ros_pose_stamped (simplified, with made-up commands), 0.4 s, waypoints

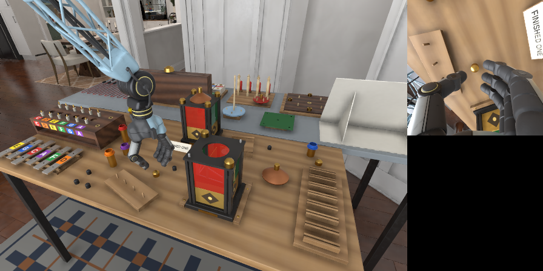R 633 -10 70, 1 0 -100, 79 -61 1, 32, tips 0 -31 175, 30 25 177, 0 25 177, -30 25 177. Base. Camera 99 -362 541, 81 25 -53, 27 -96 -4
pose: {position: {x: 0.6327, y: -0.0105, z: 0.0702}, orientation: {x: 0.896, y: 0.443, z: 0.003, w: 0.004}}
gripper: {position: 0.0321}
thumb: {thumb_x: 0.0000, thumb_y: -0.0306, thumb_z: 0.1748}
index: {index_x: 0.0303, index_y: 0.0250, index_z: 0.1770}
middle: {middle_x: 0.0000, middle_y: 0.0248, middle_z: 0.1770}
ring: {ring_x: -0.0303, ring_y: 0.0246, ring_z: 0.1770}
base: {forward: 0.0000, left: 0.0000, turn_left: 0.000}

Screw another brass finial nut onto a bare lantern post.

pose: {position: {x: 0.6331, y: -0.0104, z: 0.0673}, orientation: {x: 0.897, y: 0.443, z: 0.003, w: 0.004}}
gripper: {position: 0.0329}
thumb: {thumb_x: 0.0000, thumb_y: -0.0291, thumb_z: 0.1750}
index: {index_x: 0.0303, index_y: 0.0265, index_z: 0.1776}
middle: {middle_x: 0.0000, middle_y: 0.0266, middle_z: 0.1776}
ring: {ring_x: -0.0303, ring_y: 0.0270, ring_z: 0.1780}
base: {forward: -0.0002, left: 0.0000, turn_left: 0.000}
